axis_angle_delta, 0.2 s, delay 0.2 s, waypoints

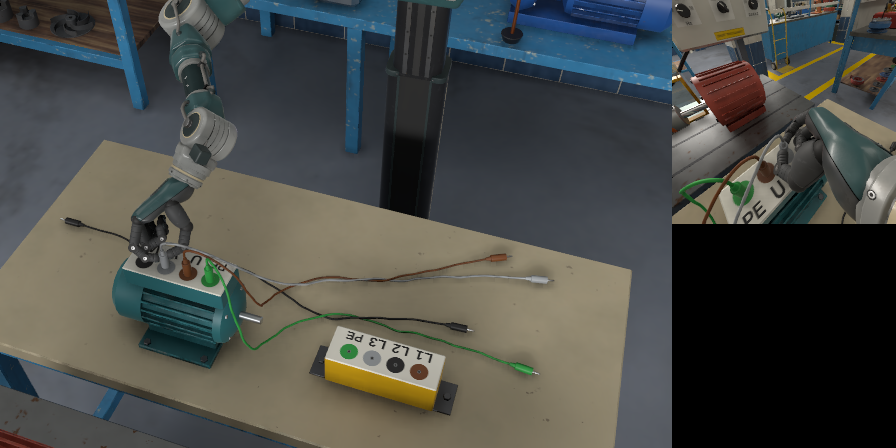R 722 -272 187, 57 30 -77, 48 -88 1, 2, tips 17 34 106, 19 59 108, 6 45 63, -10 43 56, -22 42 51. Base. Camera 1405 207 1163, -64 -18 -75, -27 96 0

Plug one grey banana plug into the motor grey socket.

position: 0.0 0.0 0.0; rotation: -0.94 0.01 0.33 0.1; gripper: 0.8; thumb: 0.0 -0.3 0.1; index: -0.1 0.4 0.0; middle: 0.0 0.0 0.0; ring: 0.0 0.0 0.1; little: 0.0 0.0 0.0
base: -0.1 -0.1 0.0
